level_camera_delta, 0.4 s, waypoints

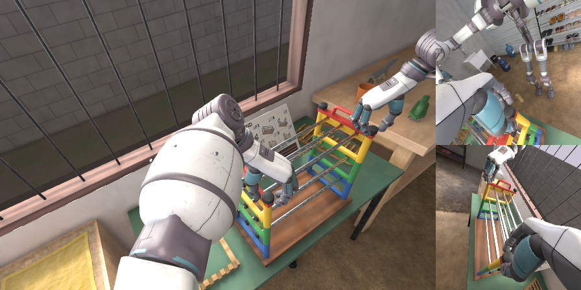R 426 501 561, 9 100 -1, -99 9 9, 26, tips 21 31 153, 34 77 155, 9 79 154. L 65 502 341, -4 100 1, -98 -4 19, 35, tips 22 -30 154, 33 -85 155, 9 -85 154. Base. Camera 918, -9 67 74, 99 13 0

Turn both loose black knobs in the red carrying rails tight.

R500499499500481500510t500496500i500506500m500506500 L501499501500406503499t499499500i500500500m500500500 B500500500
